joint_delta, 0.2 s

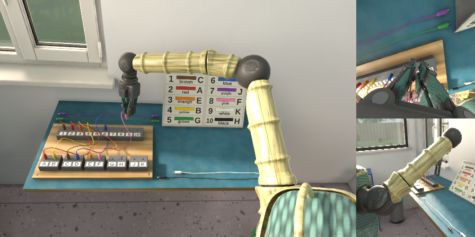R joints 134 38 32 80 -42 -76 -79, 826 -371 130, -8 14 -99, -99 -10 7, 11. Torso joints 466. Base. Camera 204 245 931, 37 -62 -69, -81 -58 10

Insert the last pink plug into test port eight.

R462526536486535529447489 B500500500
